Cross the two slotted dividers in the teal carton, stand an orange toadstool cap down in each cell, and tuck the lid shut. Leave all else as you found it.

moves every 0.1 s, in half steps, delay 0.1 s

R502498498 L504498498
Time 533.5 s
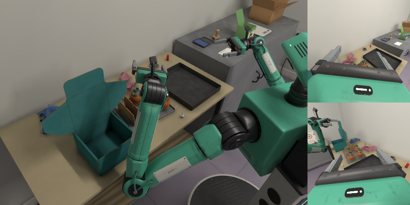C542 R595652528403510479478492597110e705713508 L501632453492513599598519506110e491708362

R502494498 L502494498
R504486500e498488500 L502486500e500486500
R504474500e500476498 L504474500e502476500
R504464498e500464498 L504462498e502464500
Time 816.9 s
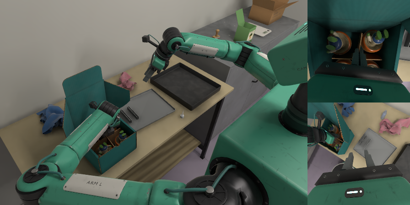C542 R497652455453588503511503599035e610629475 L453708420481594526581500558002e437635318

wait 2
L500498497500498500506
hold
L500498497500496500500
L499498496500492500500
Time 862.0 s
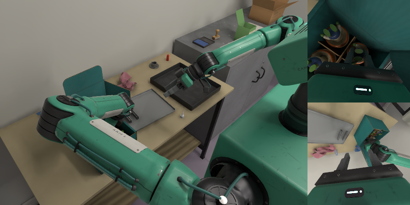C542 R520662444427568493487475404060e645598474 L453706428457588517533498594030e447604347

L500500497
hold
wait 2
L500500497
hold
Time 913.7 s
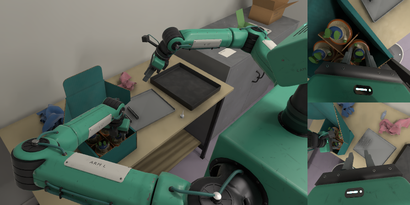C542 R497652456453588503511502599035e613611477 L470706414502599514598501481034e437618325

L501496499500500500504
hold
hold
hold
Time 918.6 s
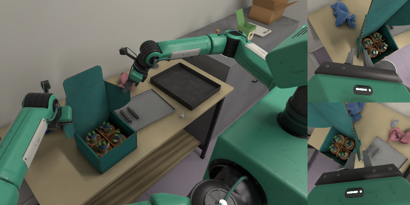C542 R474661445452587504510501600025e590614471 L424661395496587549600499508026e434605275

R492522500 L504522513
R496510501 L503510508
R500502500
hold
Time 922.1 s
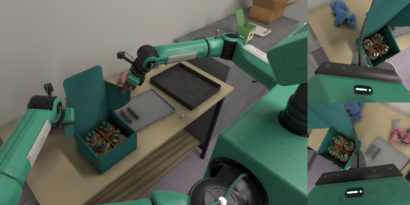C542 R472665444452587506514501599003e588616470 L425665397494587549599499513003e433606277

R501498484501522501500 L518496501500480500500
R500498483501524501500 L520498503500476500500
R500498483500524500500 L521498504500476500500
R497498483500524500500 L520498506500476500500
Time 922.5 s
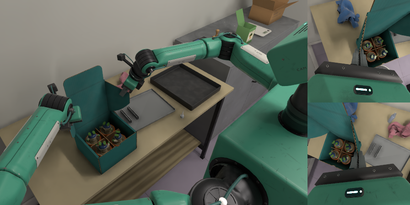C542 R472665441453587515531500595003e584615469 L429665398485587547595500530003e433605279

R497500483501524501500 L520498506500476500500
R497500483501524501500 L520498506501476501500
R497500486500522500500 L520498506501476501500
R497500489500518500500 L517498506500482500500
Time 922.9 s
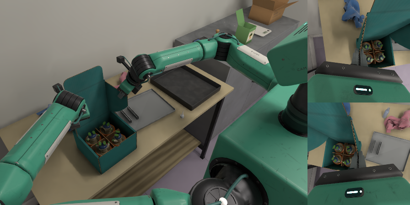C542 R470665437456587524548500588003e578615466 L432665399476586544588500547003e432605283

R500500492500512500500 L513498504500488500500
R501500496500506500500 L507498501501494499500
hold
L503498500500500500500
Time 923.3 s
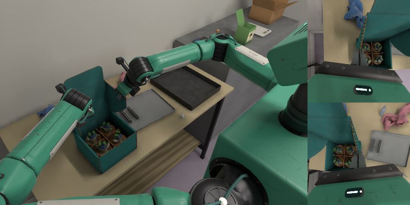C542 R470665436458587527553499585003e576615465 L433665399473586543585500553003e432605284

hold
R503498500
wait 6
R500498497 L504500501
R500498494 L507500504
R497498492499500501500 L511500506501500499500
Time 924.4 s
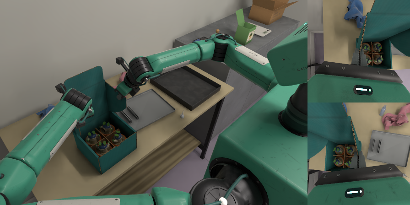C542 R470665436458587527554499584003e575615464 L433665399473586543585500553003e432605284

R494498489497498503500 L514500509503500497500
R493500484496498504500 L517500511503502494500
R493500482494498506508 L518500510503502494500
R496502482493496507500 L518502507506502494500
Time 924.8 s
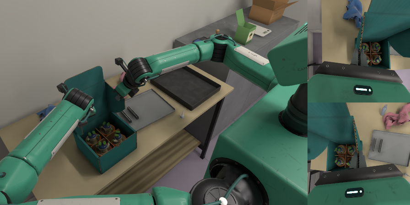C542 R468665434457586527555501584005e574616464 L435665401475586544585497553006e432605285

R500504480491496508508 L521504504507502493500
R506508477491496508500e511514506 L525508500509504492500
R510512476493496507508e511512506 L528512494509504494500
R510512479494496506500 L524512493507504496500
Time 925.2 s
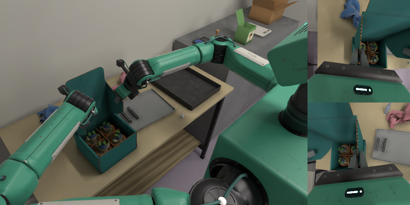C542 R469666431452585523554507584010e576618465 L438666400477585548584492554008e432607283

R509510486496498504508 L520510494504504496500
hold
R501504496497496503500
L511502503
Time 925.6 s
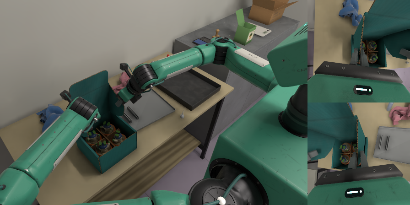C542 R470668429450584522554510584011e577619465 L440668399477583551584490554008e432608281

R503502497
hold
hold
R503504494 L513504501501506496500
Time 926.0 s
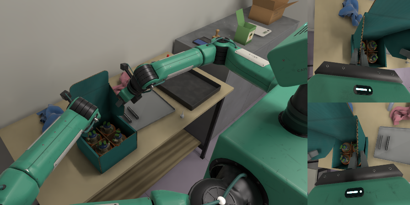C542 R470668429450584521553511584012e578619465 L440668399477583550584490554008e432608281

R504506493497498503500 L514506500503506494500
R509512489496498504500 L518512496503504494500
R511516486496498504508 L521516493504504493500
R513518485496498504500 L523520492506506494500
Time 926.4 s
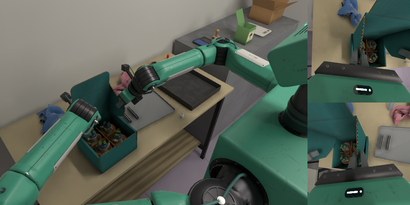C542 R471669427448583521553513584012e579621466 L442669398479582552583487554008e433610279

R511518486494498506500 L521520493504506496500e501506490
R511518486 L521520493503504494500
R513520487497498506500 L521520493504504493500
R511520489497498506500 L518522493
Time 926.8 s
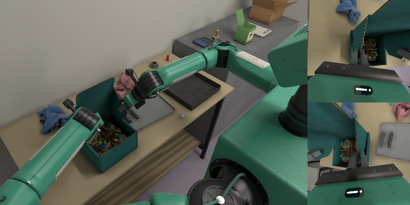C542 R473673425445582519553516583012e581625467 L444673396480581555583484553008e433612276

R511520489496498504500 L518520493504504496500
R510522490497498503500 L516522493
R510522490500498503500 L516522493503504497500
R506516492 L513518496
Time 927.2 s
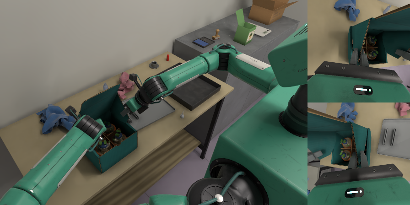C542 R476677423443580518552518583012e583629467 L447677394481579558583482552008e434614274

R504512493500500503500 L510514496500502497508
R504506496
R503502497500498500500
L503502500
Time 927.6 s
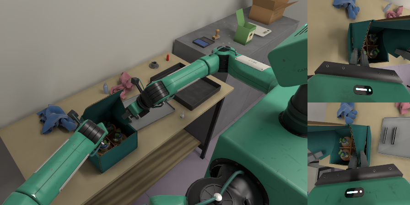C542 R476679422442579519552519583011e583630467 L448679393482579559584481551009e434615273

hold
hold
hold
R503504497 L506504500500500500500
R504508496500500503500 L506510497501500501500
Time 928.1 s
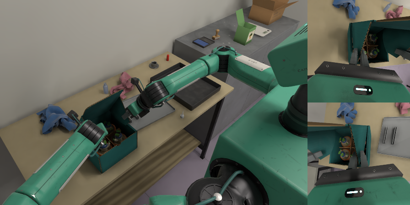C542 R476680422442579519552518583012e583630467 L448680393481579559584481552009e434615273

R507514493 L507516496
R509520492501500501500e501508499 L510520493501500501500
R510522493503500503500 L510522493
R509522494 L507524493503500500500
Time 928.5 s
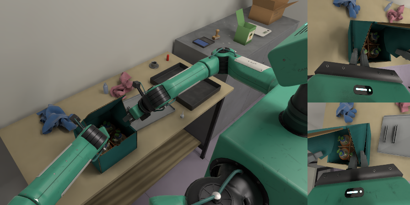C542 R478683420441578521553518583011e583632466 L449684392480578559584482552009e434617272

R510522496501498501508 L506522494
R508520497 L506520494501500501500
R507518499 L506518494
R506516500499500501500 L503516494
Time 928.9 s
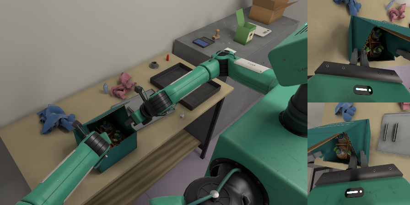C542 R479688420440577521552517584011e584635466 L450688390479577560584482552009e434620271

R506512500500500503500 L501512496501500501500
R506510500 L501510496
R506508500501500501500 L503508497
R504506501
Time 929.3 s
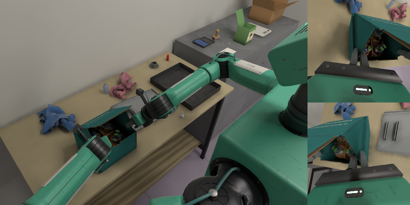C542 R480690419439576522552517584011e585637466 L450691390478576561584483552009e435621271

L501502499
hold
hold
R503498503497500500500 L501496499
R503496503496502499500 L500494500500500497500e497486503
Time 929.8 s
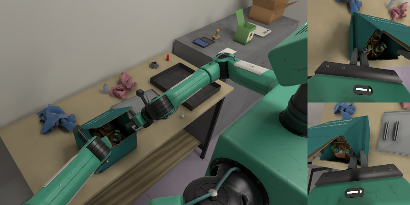C542 R480691419439576522552518584011e585638466 L450691389478576561584482552009e435622271

R503492503496502496500 L500490500497500494500e497486506
R501488501494500494500 L500486500494500494500e497488506
R501486501493500496500 L501484501494500494500e497488508
R501486501493500496500 L501484501497500494500
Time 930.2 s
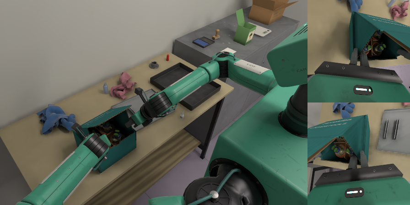C542 R479689420442579519553519583011e585636466 L450689390481579558583481553009e434619272

R503490503 L503488500499500496500
R501492501496500499500 L503492500497500497500
L501494501
hold
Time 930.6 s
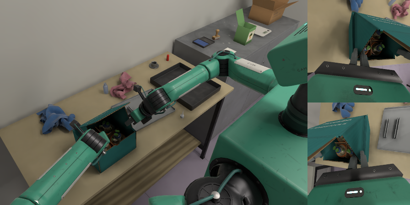C542 R479688420444581517554520582011e585635466 L449688390483581556582481553009e434617273

hold
hold
R503498500500500500509 L503498500501500499509
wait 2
R503498500501500501510 L503498500500500500510
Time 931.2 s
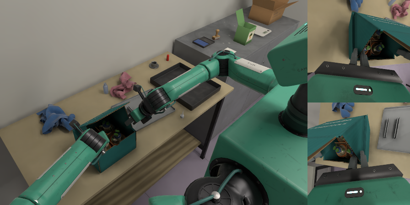C542 R479688420444581517554520582011e585635466 L449688390483581557582480553009e434617272

R503498500501500501503 L503498500500500500503
R503498500499500501497 L503498500500500500497
hold
R503498500500500500500
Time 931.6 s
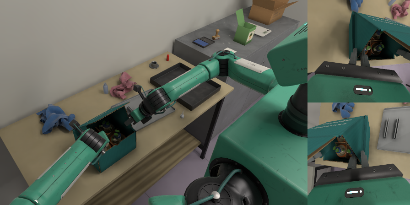C542 R479688420444581517554520582018e585635466 L449688390484581556582480553016e434617272

hold
R503498500500500500506 L503498500501500501508
hold
hold
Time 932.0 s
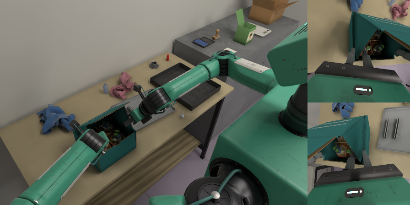C542 R479688420444581517554520582024e585635466 L449688390483580557582480553024e434618272

hold
R514480494e501484504 L510476487
R527462487 L516456473
R533452485 L517450466
R534456489 L510454465
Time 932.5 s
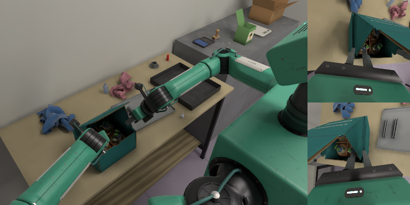C542 R483683419444581517554520582024e586631468 L451682386483580557582480553024e435615266

R541466507 L486464463499500496500
R548474520501496499497 L470478462500500489500
R533468490507486499500 L479486476502500479500
R510460451511476497500e475464497 L494488491502500467500
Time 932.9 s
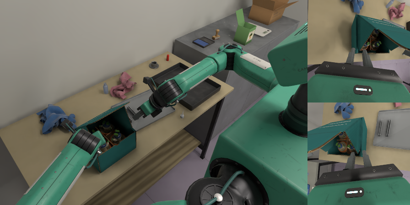C542 R491675420444581517552519583021e593627471 L447676378488581557581475553024e439613256

R495456426513470496500e452458488 L501488499503500463500e501492496
R490456419513468496500e445464481 L503488503503500463500
R493456417513468499500e444462477 L507486504500500463500
R495454418513468499497 L508486506500500463500
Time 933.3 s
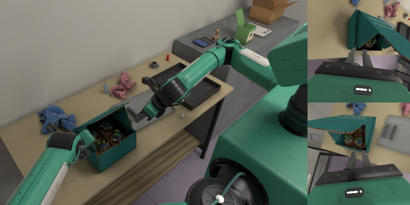C542 R490666404442581512532509594021e581618467 L447674378510581558571454553024e439612255

R493454419513468496500 L508484506503500463500
R495458424511472497500 L507484504503500463503
R497474452507482499500 L506484503502500462500
R501490484 L506484506502500462500
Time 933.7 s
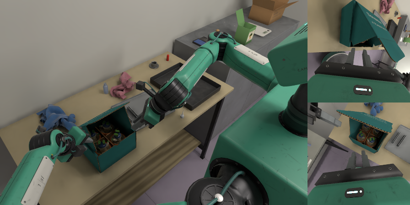C542 R488657387442581506511500599018e571611462 L448671379532575558555435553027e439613256

L507484507500500463500
L507482507502500465500
L506482506503500463500
L504482504503500463500
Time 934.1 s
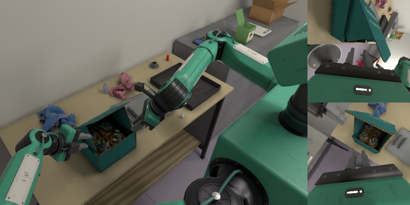C542 R488657387442581506510500600018e571611462 L449668381552562559535422552027e438616258

L504482504503500463500
L504482504503500463500
L504480504500500463500
L503480506500500463500
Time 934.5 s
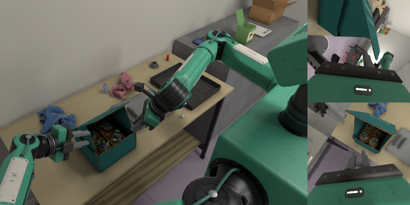C542 R488657387442581506510500600018e571611462 L449664382567545559511415551027e437619261

L503480506503500463500
L501480504503500463503
L501480504503500463500
L501482504502500462500
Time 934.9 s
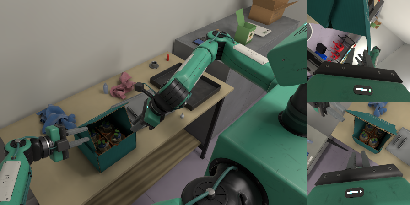C542 R488657387442581506510500600018e571611462 L449660383577524560487415551030e437623264

L500480506500500463500e496514521
L500478506502500465500
L499480504503500463500
L500484503502500465500
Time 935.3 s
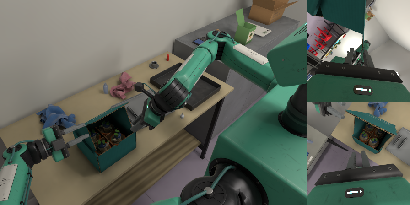C542 R488657387442581506510500600018e571611462 L448656384580501560463422551030e436627268

L500488503502500479500
hold
hold
hold
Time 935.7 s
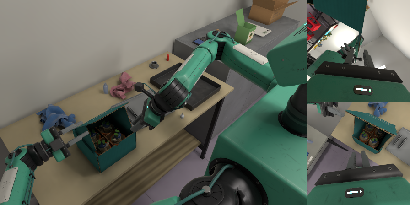C542 R488657387442581506510500600018e571611462 L448654384580490560453427550030e436629269

L516492504497500497500
L524486510493498493500
L528486514493498496500
L528490514494500497500
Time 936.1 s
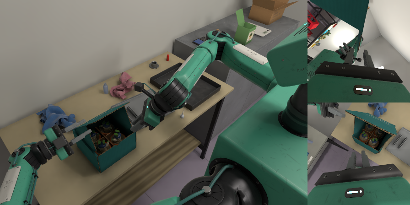C542 R488657387442581506510500600018e571611462 L451653386579490561451431552030e436628268

L528492517
L527494519
L528494520
L527496519
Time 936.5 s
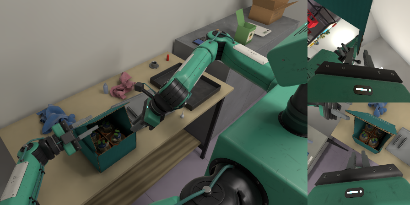C542 R488657387442581506510500600018e571611462 L457652390579490561450432553030e436629270

L518496510
hold
L503498500
L503498500500500500494
hold
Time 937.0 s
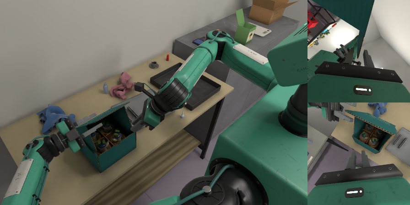C542 R488657387442581506510500600018e571611462 L459651392579490561450431553030e436629271

hold
L503498500500500500494
hold
L503498500500500500494
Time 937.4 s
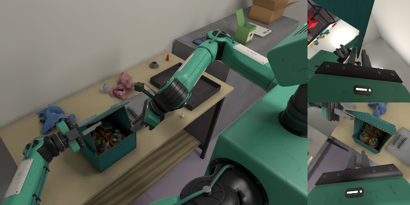C542 R488657387442581506510500600018e571611462 L459651392579490561450432553018e436629271

hold
L504498499500500500496
hold
L503498500501500501497
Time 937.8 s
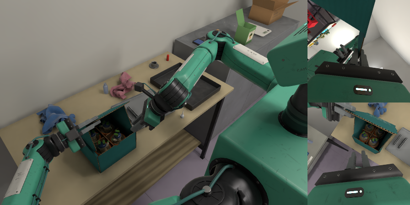C542 R488657387442581506510500600018e571611462 L459651392579490561450432553007e436629271

hold
hold
hold
L503498500499498499497
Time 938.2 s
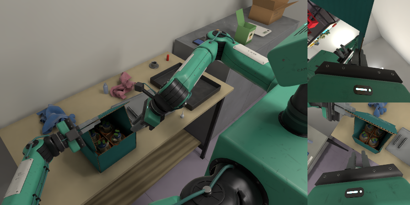C542 R488657387442581506510500600018e571611462 L459651392579490560451431553003e436629271

hold
hold
L504500499506500506504
L507504496510500510500
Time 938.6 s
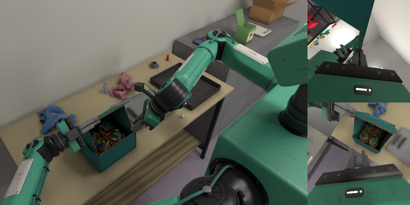C542 R488657387442581506510500600018e571611462 L459652392579491561451430552002e436629271

L507508493517500517500
L509512492521500521500e500502500
L510512493525500523500
L510514493527498524500
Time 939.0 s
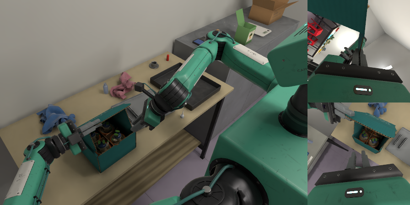C542 R488657387442581506510500600018e571611462 L460654390580493559462417541002e436630270

L510514493525500526500
L507514493525500526500
L509514494525500526500
L507516496525500526500
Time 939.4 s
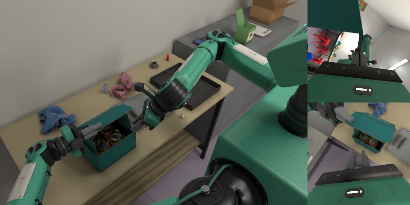C542 R488657387442581506510500600018e571611462 L461658389581496558478405524003e437632269

L506514497524500524500
L506516497524500524500
L506516497525500526500
L504516499525500526500
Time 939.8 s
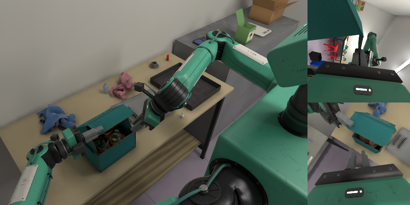C542 R488657387442581506510500600018e571611462 L462662388582499558495400505003e437634269

L504512499520500520500
L503506500513500513500
L503502500507500507500
Le499496504
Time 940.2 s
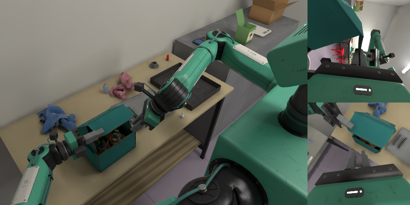C542 R488657387442581506510500600018e571611462 L462664388582501558505400495003e438635269

hold
hold
hold
L503500500506500506500
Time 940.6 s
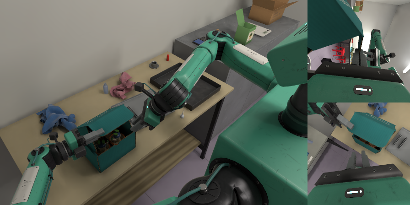C542 R488657387442581506510500600018e571611462 L462664388582501558505400495003e437634269

L503504500511500511500
L501510501518500518500
L501514501524500524500
L500514503525500526500
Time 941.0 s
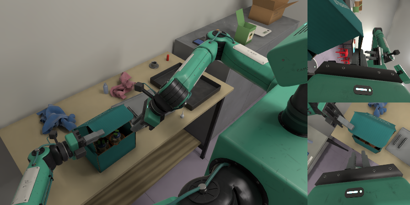C542 R488657387442581506510500600018e571611462 L462666388581503558517403482003e438636269

L500514503525500526500
L500514503525500526500
L499514504525500526500
L497514506525498526500
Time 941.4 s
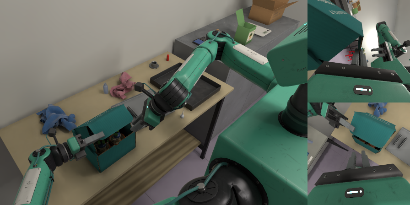C542 R488657387442581506510500600018e571611462 L461670389581507559533413465003e438639270

L497512506525498526500
L496510507525500526500e499506510
L496510507525500526500
L497508506520500520500
